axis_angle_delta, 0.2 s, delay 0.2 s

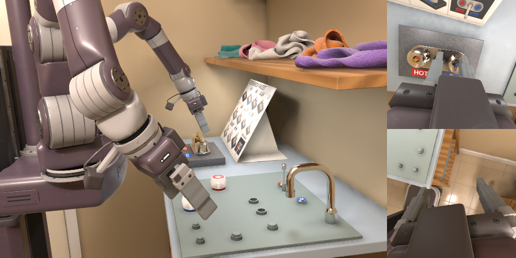R 276 -393 187, 50 23 -83, 43 -90 1, 94. L 417 421 125, 35 2 -94, 0 -100 -2, 33. Base. Camera 230 -970 423, 10 97 -21, 99 -12 -6

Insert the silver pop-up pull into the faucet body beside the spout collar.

right position: 0.0 0.0 0.0
left position: 3.7 -8.9 1.0; rotation: 0.26 -0.58 -0.77 6.8
base: 0.0 0.0 0.0
